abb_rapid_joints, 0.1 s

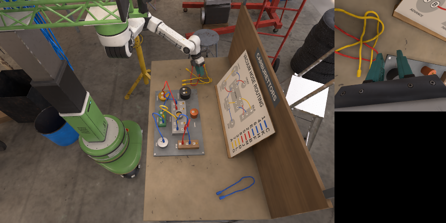R joints -84 79 117 109 102 48 -58, 763 220 131, 25 -28 -93, 47 -80 37, 30. Torso joints 562. Base. Camera 591 -746 1125, -5 55 -84, 100 0 -7
MoveAbsJ [-84.2,78.9,116.6,109.5,102.2,48.5,-58.2], vmax, fine, tool0;
g_MoveTo 30.1;
Set_torso [562.4];
Set_base [0.0,0.0,0.0];

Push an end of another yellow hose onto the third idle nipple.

MoveAbsJ [-83.8,78.1,117.3,109.6,114.5,56.4,-71.6], vmax, fine, tool0;
Set_base [0.0,0.1,0.0];
